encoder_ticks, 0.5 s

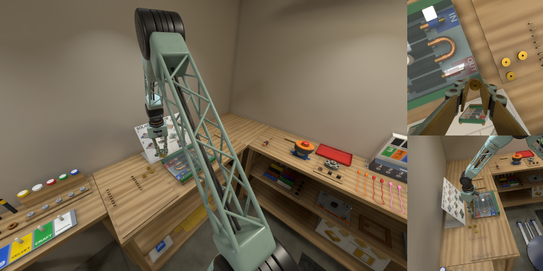R joints 15 43 99 0 39 -165, 805 -200 109, -1 1 -100, 51 86 0, 26. Torso joints 158. Base. Camera 43 146 759, 60 -60 -53, -71 -71 0
2214,2532,3169,2053,2497,176,26,158,0,0,2048

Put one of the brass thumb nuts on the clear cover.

2212,2541,3180,2048,2469,182,0,158,0,0,2048
